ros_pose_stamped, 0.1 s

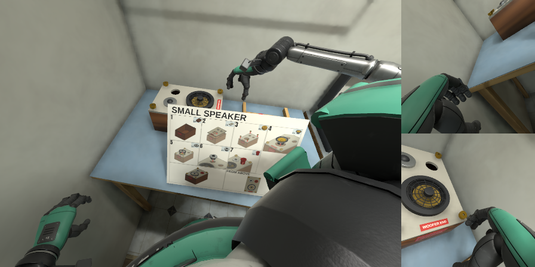R 430 -489 197, -1 0 -100, 100 -8 -1, 72, tips 15 3 124, 24 90 125, 6 91 125, -10 40 66, -22 39 60. L 370 168 39, 39 -15 -91, -84 35 -41, 46, tips 15 -17 124, 21 -77 125, 4 -77 125, -13 -77 121, -27 -79 109. Base. Head -35 48. Camera 96 -56 570, 49 -38 -78, -57 -82 4
right_pose: {position: {x: 0.4302, y: -0.4887, z: 0.1967}, orientation: {x: -0.736, y: -0.677, z: 0.005, w: 0.002}}
right_gripper: {position: 0.0723}
right_thumb: {thumb_x: 0.0149, thumb_y: 0.0032, thumb_z: 0.1244}
right_index: {index_x: 0.0237, index_y: 0.0902, index_z: 0.1253}
right_middle: {middle_x: 0.0062, middle_y: 0.0909, middle_z: 0.1251}
right_ring: {ring_x: -0.0099, ring_y: 0.0402, ring_z: 0.0662}
right_little: {little_x: -0.0217, little_y: 0.0388, little_z: 0.0600}
left_pose: {position: {x: 0.3701, y: 0.1675, z: 0.0390}, orientation: {x: -0.545, y: 0.811, z: -0.173, w: 0.121}}
left_gripper: {position: 0.0455}
left_thumb: {thumb_x: 0.0152, thumb_y: -0.0168, thumb_z: 0.1242}
left_index: {index_x: 0.0211, index_y: -0.0773, index_z: 0.1249}
left_middle: {middle_x: 0.0039, middle_y: -0.0772, middle_z: 0.1255}
left_ring: {ring_x: -0.0126, ring_y: -0.0772, ring_z: 0.1215}
left_little: {little_x: -0.0273, little_y: -0.0793, little_z: 0.1094}
base: {forward: 0.0000, left: 0.0000, turn_left: 0.000}
head: {pan: -0.611, tilt: 0.839}

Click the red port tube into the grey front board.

right_pose: {position: {x: 0.4109, y: -0.5152, z: 0.1847}, orientation: {x: -0.741, y: -0.671, z: 0.005, w: 0.003}}
right_gripper: {position: 0.0725}
right_thumb: {thumb_x: 0.0147, thumb_y: 0.0027, thumb_z: 0.1241}
right_index: {index_x: 0.0237, index_y: 0.0907, index_z: 0.1252}
right_middle: {middle_x: 0.0061, middle_y: 0.0908, middle_z: 0.1249}
right_ring: {ring_x: -0.0099, ring_y: 0.0403, ring_z: 0.0663}
right_little: {little_x: -0.0214, little_y: 0.0391, little_z: 0.0595}
left_pose: {position: {x: 0.3702, y: 0.1674, z: 0.0390}, orientation: {x: -0.545, y: 0.811, z: -0.173, w: 0.121}}
left_gripper: {position: 0.0458}
left_thumb: {thumb_x: 0.0152, thumb_y: -0.0166, thumb_z: 0.1242}
left_index: {index_x: 0.0212, index_y: -0.0780, index_z: 0.1257}
left_middle: {middle_x: 0.0044, middle_y: -0.0776, middle_z: 0.1254}
left_ring: {ring_x: -0.0126, ring_y: -0.0773, ring_z: 0.1214}
left_little: {little_x: -0.0278, little_y: -0.0790, little_z: 0.1090}
base: {forward: 0.0002, left: 0.0001, turn_left: 0.000}
head: {pan: -0.610, tilt: 0.839}
